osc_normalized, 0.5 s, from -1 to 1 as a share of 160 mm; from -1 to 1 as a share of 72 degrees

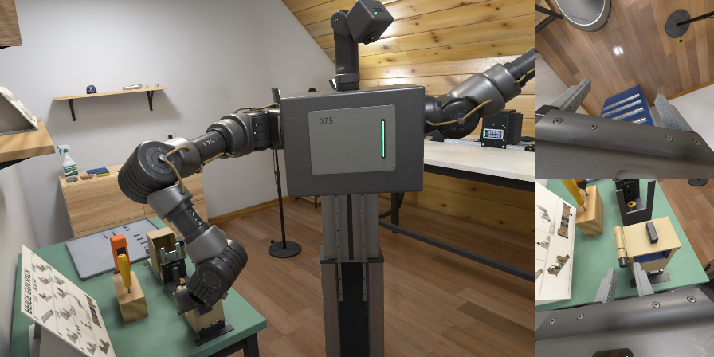R 298 -430 981, -59 -48 -65, -64 77 0, 30. L 352 512 1282, 0 0 -100, 0 100 0, 110. Base. Camera 1091 -74 1527, -95 -15 -27, -13 99 -9

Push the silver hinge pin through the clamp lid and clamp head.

[0.379, 0.316, 0.225, 0.000, 0.000, 0.000, 0.46, 0.002, 0.001, -0.001, 0.000, 0.000, 0.000, -1.00, 0.000, 0.000, 0.000]
